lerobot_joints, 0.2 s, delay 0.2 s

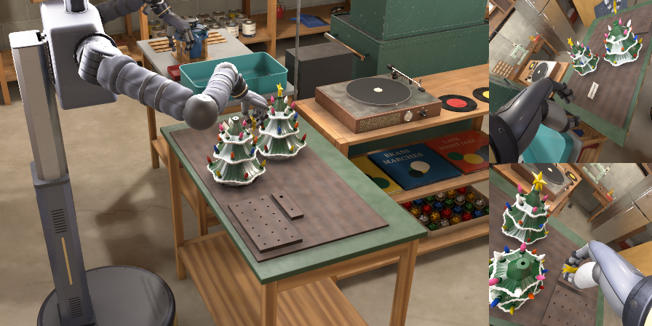R joints 70 51 -83 113 43 -71 68, 541 -187 1059, -3 0 -100, 100 2 -3, 2, tips 15 38 124, 24 54 126, 7 56 125, -10 42 56, -22 41 51. L joints 9 68 3 124 79 -75 -3, 440 319 1152, 0 0 -100, -82 58 0, 34, tips 15 -22 124, 24 -71 125, 6 -71 125, -10 -40 66, -21 -39 59. Torso joints 854. Base. Camera -143 -1928 2037, 30 80 -52, 94 -35 -1
{"right_j1.pos": 70.0, "right_j2.pos": 50.9, "right_j3.pos": -83.3, "right_j4.pos": 113.3, "right_j5.pos": 42.8, "right_j6.pos": -71.0, "right_j7.pos": 67.7, "right_grip.pos": 2, "right_thumb_x.pos": 15.2, "right_thumb_y.pos": 38.1, "right_thumb_z.pos": 124.1, "right_index_x.pos": 24.2, "right_index_y.pos": 53.8, "right_index_z.pos": 125.5, "right_middle_x.pos": 6.8, "right_middle_y.pos": 55.9, "right_middle_z.pos": 124.9, "right_ring_x.pos": -10.0, "right_ring_y.pos": 42.2, "right_ring_z.pos": 56.3, "right_little_x.pos": -21.7, "right_little_y.pos": 41.5, "right_little_z.pos": 51.3, "left_j1.pos": 8.7, "left_j2.pos": 67.7, "left_j3.pos": 3.2, "left_j4.pos": 123.8, "left_j5.pos": 79.2, "left_j6.pos": -74.9, "left_j7.pos": -2.7, "left_grip.pos": 35, "left_thumb_x.pos": 14.7, "left_thumb_y.pos": -22.2, "left_thumb_z.pos": 124.4, "left_index_x.pos": 24.1, "left_index_y.pos": -71.1, "left_index_z.pos": 125.1, "left_middle_x.pos": 6.2, "left_middle_y.pos": -71.2, "left_middle_z.pos": 125.1, "left_ring_x.pos": -10.1, "left_ring_y.pos": -40.4, "left_ring_z.pos": 65.9, "left_little_x.pos": -21.1, "left_little_y.pos": -39.3, "left_little_z.pos": 59.3, "t1.pos": 853.5, "forward.pos": 0.0, "left.pos": 0.0, "turn_left.pos": 0.0}

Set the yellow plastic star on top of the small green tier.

{"right_j1.pos": 71.9, "right_j2.pos": 40.6, "right_j3.pos": -81.8, "right_j4.pos": 116.9, "right_j5.pos": 43.0, "right_j6.pos": -83.3, "right_j7.pos": 75.2, "right_grip.pos": 0, "right_thumb_x.pos": 16.9, "right_thumb_y.pos": 49.6, "right_thumb_z.pos": 120.3, "right_index_x.pos": 22.7, "right_index_y.pos": 48.1, "right_index_z.pos": 123.5, "right_middle_x.pos": 6.2, "right_middle_y.pos": 51.7, "right_middle_z.pos": 122.9, "right_ring_x.pos": -10.5, "right_ring_y.pos": 41.8, "right_ring_z.pos": 56.8, "right_little_x.pos": -21.1, "right_little_y.pos": 40.6, "right_little_z.pos": 51.9, "left_j1.pos": 8.8, "left_j2.pos": 67.7, "left_j3.pos": 3.1, "left_j4.pos": 123.8, "left_j5.pos": 79.2, "left_j6.pos": -74.9, "left_j7.pos": -2.7, "left_grip.pos": 35, "left_thumb_x.pos": 14.8, "left_thumb_y.pos": -22.2, "left_thumb_z.pos": 124.4, "left_index_x.pos": 24.1, "left_index_y.pos": -71.1, "left_index_z.pos": 125.1, "left_middle_x.pos": 6.1, "left_middle_y.pos": -71.0, "left_middle_z.pos": 125.1, "left_ring_x.pos": -10.2, "left_ring_y.pos": -40.7, "left_ring_z.pos": 65.2, "left_little_x.pos": -21.3, "left_little_y.pos": -39.1, "left_little_z.pos": 58.9, "t1.pos": 853.5, "forward.pos": 0.0, "left.pos": 0.0, "turn_left.pos": 0.0}
